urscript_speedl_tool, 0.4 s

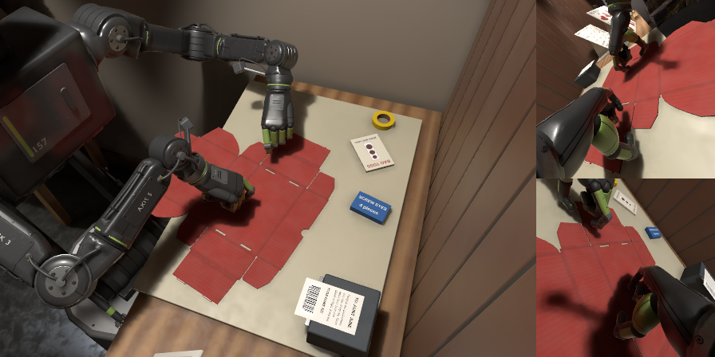R -125 863 552, -8 100 -1, 100 8 2, 28, tips 16 17 107, 16 77 107, 6 44 74, -10 40 66, -21 39 59. L -22 864 720, -2 98 -20, 10 20 97, 28, tips 16 -17 107, 16 -77 107, 6 -43 74, -10 -40 66, -21 -39 60. Base. Camera 895, -3 81 58, 100 3 0

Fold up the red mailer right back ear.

speedl(in_tool([-0.007, 0.000, 0.022, 0.00, 0.00, 0.00]), a=5) # right
rq_move(180) # right
set_thumb([0.000, 0.000, 0.000]) # right
set_index([0.000, 0.000, 0.000]) # right
set_middle([0.000, 0.000, 0.000]) # right
set_ring([0.000, 0.000, 0.000]) # right
set_little([0.000, 0.000, 0.000]) # right
speedl(in_tool([0.010, -0.008, 0.004, 0.00, 0.00, 0.00]), a=5) # left
rq_move(181) # left
set_thumb([0.000, 0.000, 0.000]) # left
set_index([0.000, 0.000, 0.000]) # left
set_middle([0.000, 0.000, 0.000]) # left
set_ring([0.000, 0.000, 0.000]) # left
set_little([0.000, 0.000, 0.000]) # left
set_base([0.000, 0.000, 0.000])
